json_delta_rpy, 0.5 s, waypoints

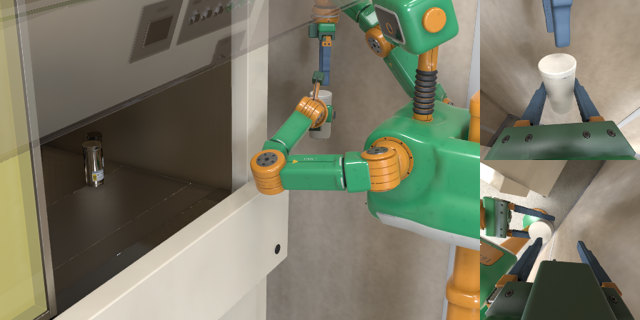R 369 -195 1171, -1 1 -100, 50 -87 -1, 72. L 357 -158 1083, 28 -89 -35, -95 -31 2, 48. Camera -420 1545 1734, 47 -79 -38, -86 -51 0

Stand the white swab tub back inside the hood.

{"right": {"position": {"x": -0.4, "y": 2.5, "z": 1.5}, "rotation": {"roll": -0.5, "pitch": 0.2, "yaw": 0.0}, "grip": 1.00}, "left": {"position": {"x": -37.6, "y": 125.7, "z": 13.6}, "rotation": {"roll": 0.0, "pitch": -0.2, "yaw": -3.8}, "grip": 0.49}}
